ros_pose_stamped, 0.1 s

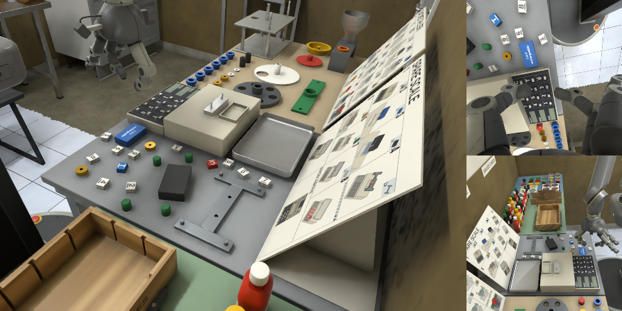R 310 310 121, 0 0 -100, -98 19 0, 40, tips 0 -36 163, 30 123 159, 0 28 158, -30 123 159. Camera 847 -178 470, -35 69 -63, 86 50 7
pose: {position: {x: 0.3101, y: 0.3095, z: 0.1207}, orientation: {x: 0.637, y: -0.771, z: -0.002, w: 0.002}}
gripper: {position: 0.0404}
thumb: {thumb_x: 0.0000, thumb_y: -0.0361, thumb_z: 0.1628}
index: {index_x: 0.0303, index_y: 0.1228, index_z: 0.1587}
middle: {middle_x: 0.0000, middle_y: 0.0276, middle_z: 0.1583}
ring: {ring_x: -0.0303, ring_y: 0.1228, ring_z: 0.1587}

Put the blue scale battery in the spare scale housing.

pose: {position: {x: 0.3238, y: 0.2873, z: 0.0975}, orientation: {x: 0.692, y: -0.722, z: -0.002, w: 0.000}}
gripper: {position: 0.0426}
thumb: {thumb_x: 0.0000, thumb_y: -0.0352, thumb_z: 0.1583}
index: {index_x: 0.0303, index_y: 0.1247, index_z: 0.1568}
middle: {middle_x: 0.0000, middle_y: 0.0298, middle_z: 0.1594}
ring: {ring_x: -0.0303, ring_y: 0.1247, ring_z: 0.1568}
